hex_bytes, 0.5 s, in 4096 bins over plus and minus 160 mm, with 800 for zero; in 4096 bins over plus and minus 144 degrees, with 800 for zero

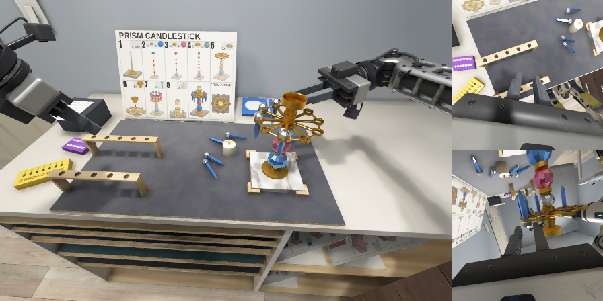R 167 207 390, -96 22 -20, 20 0 -98, 24. L -275 220 301, 24 91 35, 82 0 -57, 24. Base. Head 3 44. Camera 411, 0 69 72, 100 0 0

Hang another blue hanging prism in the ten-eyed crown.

8BF6CC68F7E28FB7D9BAC800800800800800800C8C800800800800800
